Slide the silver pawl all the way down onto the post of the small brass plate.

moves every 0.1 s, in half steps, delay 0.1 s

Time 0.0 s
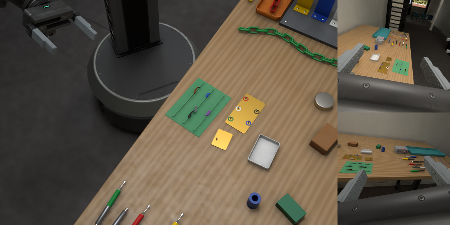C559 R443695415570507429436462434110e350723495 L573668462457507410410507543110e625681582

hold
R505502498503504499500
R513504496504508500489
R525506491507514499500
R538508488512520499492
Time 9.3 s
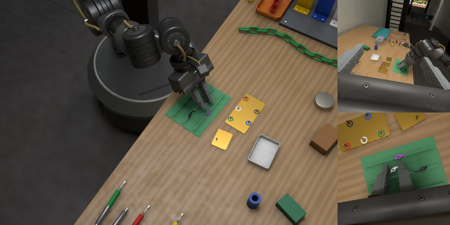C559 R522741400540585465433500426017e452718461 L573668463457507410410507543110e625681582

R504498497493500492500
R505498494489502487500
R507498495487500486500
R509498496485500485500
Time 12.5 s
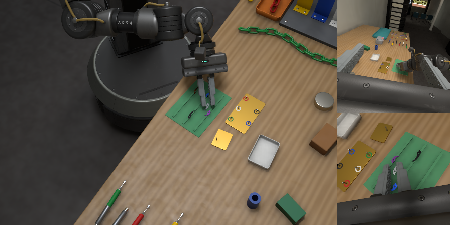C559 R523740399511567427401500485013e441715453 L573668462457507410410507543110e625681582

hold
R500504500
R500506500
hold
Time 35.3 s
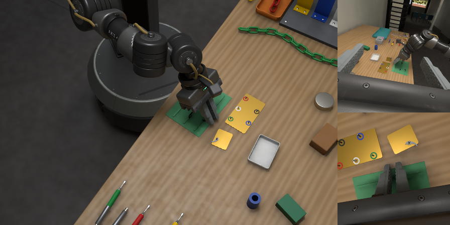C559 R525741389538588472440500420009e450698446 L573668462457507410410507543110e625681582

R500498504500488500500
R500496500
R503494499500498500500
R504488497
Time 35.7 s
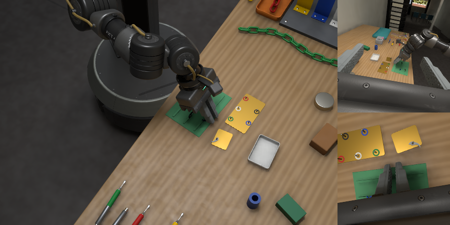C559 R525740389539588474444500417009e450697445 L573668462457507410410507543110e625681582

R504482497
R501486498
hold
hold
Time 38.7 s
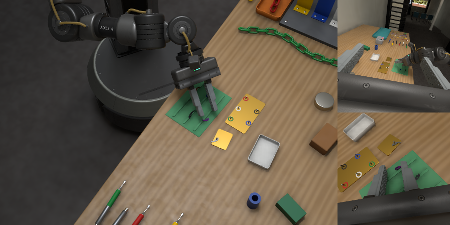C559 R522737391529564429408500462028e434714450 L573668462457507410410507543110e625681582

R500508500500504500500
R500504500
R500502500500502500500
hold
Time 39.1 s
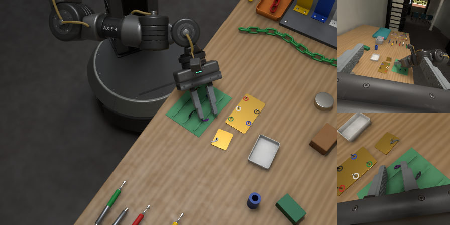C559 R522739391527564428406500465028e434714450 L573668462457507410410507543110e625681582

hold
R501500498500496500500
R502500496500492500500
R500500496500484500500
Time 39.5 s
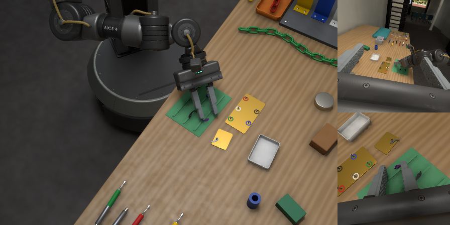C559 R523739391528565429407500464028e434714449 L573668462457507410410507543110e625681582

R500500496500474500500e478514504
R500500496500470500500
R499500497501470498500
R500498496499470497500
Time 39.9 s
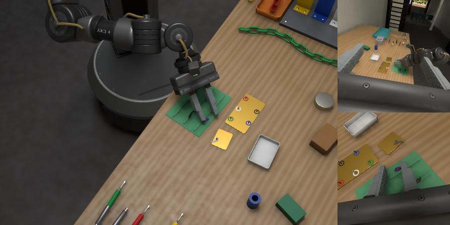C559 R523739390539565435414500448028e429716450 L573668462457507410410507543110e625681582

R501500498500470500500
R499502497500476500500
R500500500500482500500
R500496500500490500500
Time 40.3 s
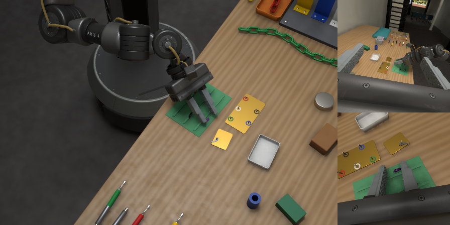C559 R523739390551564443425500433028e426715449 L573668462457507410410507543110e625681582

R498492499500494500500
R496488498
R493484496
R495484497
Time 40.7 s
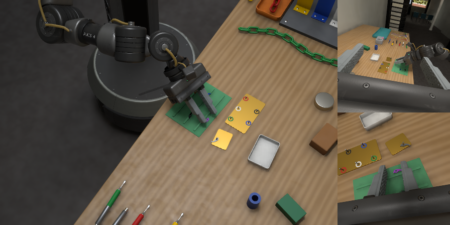C559 R522738389553564445428500430028e425714448 L573668462457507410410507543110e625681582

R496490498
R498494499
hold
hold
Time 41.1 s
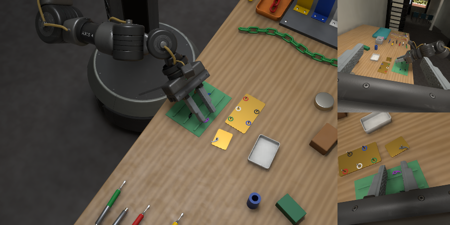C559 R522736389553564445428500430028e425714447 L573668462457507410410507543110e625681582

hold
R499482502500500500507
R495462504500500500520
R485438515
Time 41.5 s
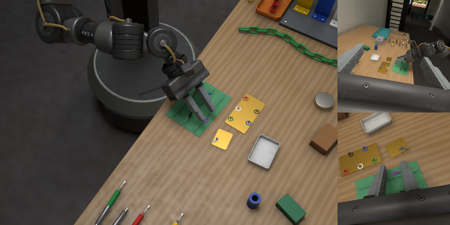C559 R521732389554564445428500430040e426713447 L573668462457507410410507543110e625681582

R476430524500500500515
R472430528e515492497
R471444530
R478462525
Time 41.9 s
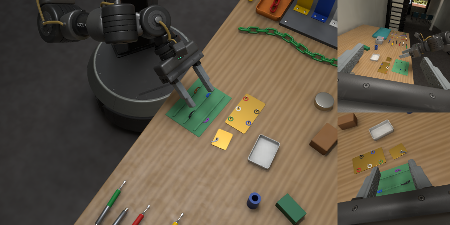C559 R516719395554564445428500430055e428711446 L573668463457507410410507543110e625681582

R485474517e504482488
R491488509
hold
hold
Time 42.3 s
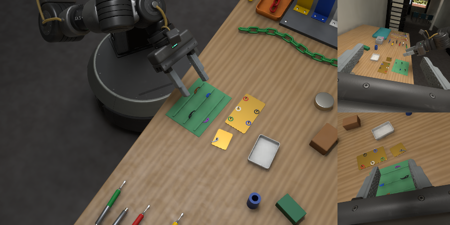C559 R514716397554564445428500430055e428709445 L573668462457507410410507543110e625681582

hold
hold
hold
hold
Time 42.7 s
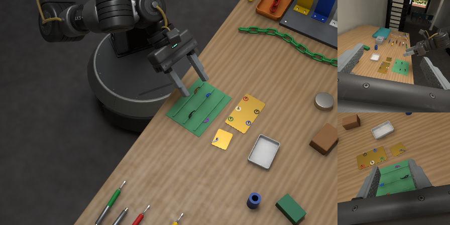C559 R514716397553564445428500430055e428709445 L573668462457507410410507543110e625681582

hold
hold
hold
hold
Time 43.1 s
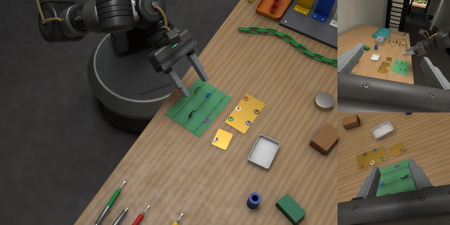C559 R514716397553564445428500430055e428709445 L573668462457507410410507543110e625681582

done
